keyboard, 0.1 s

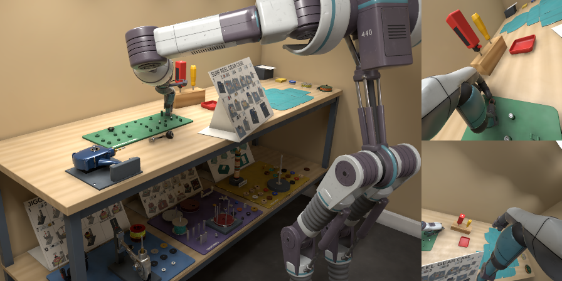R 165 18 1770, 0 100 0, -44 0 90, 119, tips 21 -14 152, 30 130 154, 6 130 155. L -176 574 1766, -1 100 3, 1 3 -100, 7, tips 24 -38 133, 26 -77 135, 8 -55 93. Base. Camera 584, 1 37 93, 100 -3 0

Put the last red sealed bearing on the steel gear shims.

L> x4 index 0 2 0
